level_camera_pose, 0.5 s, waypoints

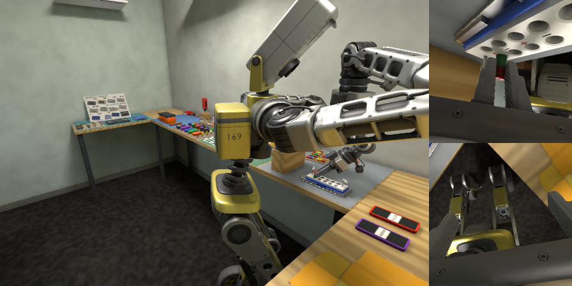R 368 188 580, 0 100 0, 6 0 -100, 110. L 442 450 830, -65 71 28, -40 0 -91, 12. Base. Camera 498, -1 33 94, 100 4 0
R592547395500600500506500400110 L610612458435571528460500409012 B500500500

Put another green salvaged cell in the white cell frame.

L611609458435571528460500409027
